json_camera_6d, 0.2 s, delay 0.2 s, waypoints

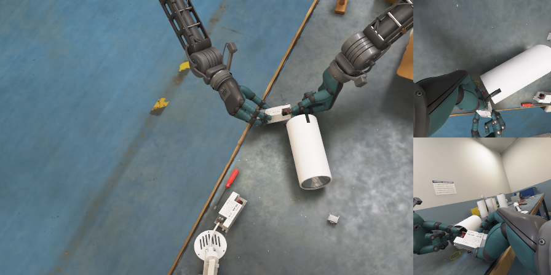R 156 -63 1534, 86 48 18, -16 59 -79, 34, tips 16 21 124, 24 70 125, 7 70 125, -10 44 56. L 234 -70 1501, -91 40 11, -31 -48 -82, 0, tips 15 -42 125, 17 -52 126, 7 -44 68, -10 -41 61. Base. Camera 1352, -8 -49 -87
{"right": {"position": [0.156, -0.063, 1.534], "rotation": [0.485, -0.652, -0.583, -0.163, 0.588, -0.792], "gripper": 0.034, "thumb": [0.016, 0.021, 0.124], "index": [0.024, 0.070, 0.125], "middle": [0.007, 0.070, 0.125], "ring": [-0.010, 0.044, 0.056]}, "left": {"position": [0.234, -0.070, 1.501], "rotation": [0.273, 0.781, -0.562, -0.312, -0.480, -0.820], "gripper": 0.000, "thumb": [0.015, -0.042, 0.125], "index": [0.017, -0.052, 0.126], "middle": [0.007, -0.044, 0.068], "ring": [-0.010, -0.041, 0.061]}, "base": [0.000, 0.000, 0.000]}

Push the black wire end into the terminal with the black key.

{"right": {"position": [0.155, -0.063, 1.534], "rotation": [0.485, -0.651, -0.584, -0.164, 0.588, -0.792], "gripper": 0.019, "thumb": [0.020, 0.060, 0.109], "index": [0.022, 0.050, 0.119], "middle": [0.006, 0.052, 0.118], "ring": [-0.010, 0.044, 0.056]}, "left": {"position": [0.235, -0.071, 1.501], "rotation": [0.273, 0.781, -0.561, -0.312, -0.480, -0.820], "gripper": 0.000, "thumb": [0.015, -0.049, 0.123], "index": [0.018, -0.044, 0.123], "middle": [0.006, -0.044, 0.068], "ring": [-0.010, -0.041, 0.061]}, "base": [0.000, 0.000, 0.000]}
